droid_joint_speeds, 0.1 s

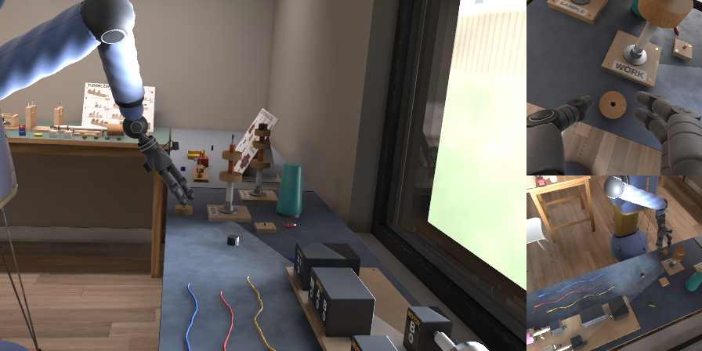R joints 123 23 -122 129 -60 -21 -97, 715 -44 61, 56 6 -83, 28 -95 12, 69, tips 0 -47 177, 15 44 179, -15 45 178. Torso joints 507. Base. Camera 684 -1747 529, 17 96 -22, 99 -15 7

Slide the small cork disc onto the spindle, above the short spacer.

[-0.13, -0.04, -0.09, -0.07, 0.08, -0.14, -0.05, 0.68, 0.000, 0.045, 0.000, 0.000, -0.039, 0.003, 0.000, -0.043, 0.000, 0.000, 0.000, 0.000, 0.00]
